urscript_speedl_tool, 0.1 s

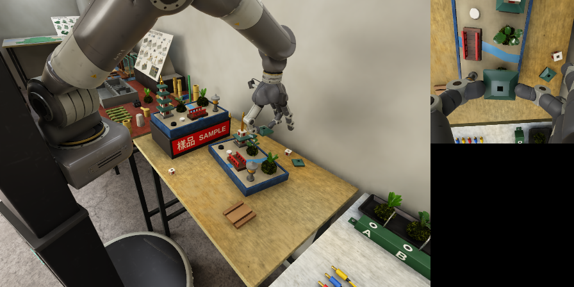R 176 399 674, 0 100 0, 87 0 49, 41, tips 0 -36 159, 30 97 175, 0 28 160, -30 100 175. Base. Camera 581, 0 56 83, 100 0 0

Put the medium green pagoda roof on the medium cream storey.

speedl(in_tool([0.245, 0.021, -0.088, -0.01, -0.03, 0.13]), a=5)
rq_move(211)
set_thumb([0.000, 0.000, 0.000])
set_index([0.000, 0.000, 0.000])
set_middle([0.000, 0.000, 0.000])
set_ring([0.000, 0.000, 0.000])
set_base([0.000, 0.000, 0.00])
